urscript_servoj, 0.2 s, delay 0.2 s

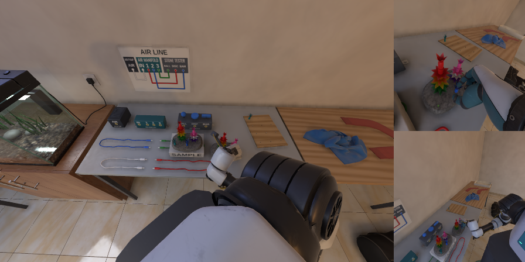R joints -33 19 128 -28 -92 122, 224 -408 78, 37 -12 -92, -26 -96 2, 10, tips 15 29 124, 15 64 125, 6 43 74, -10 40 66, -21 39 59. Torso joints 408. Base. Head -40 51. Camera 50 -49 705, 48 -40 -78, -64 -77 0
servoj([-0.5793, 0.3256, 2.2291, -0.4951, -1.6064, 2.1321])
rq_move(229)
set_thumb([0.015, 0.029, 0.124])
set_index([0.015, 0.064, 0.125])
set_middle([0.006, 0.043, 0.074])
set_ring([-0.010, 0.040, 0.066])
set_little([-0.021, 0.039, 0.059])
set_torso([0.408])
set_base([0.000, 0.000, 0.0000])
set_head([-0.6911, 0.8837])

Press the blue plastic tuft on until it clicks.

servoj([-0.5860, 0.3552, 2.2600, -0.4481, -1.6377, 2.1402])
rq_move(219)
set_index([0.013, 0.071, 0.126])
set_middle([0.006, 0.044, 0.073])
set_base([0.000, 0.000, -0.0005])
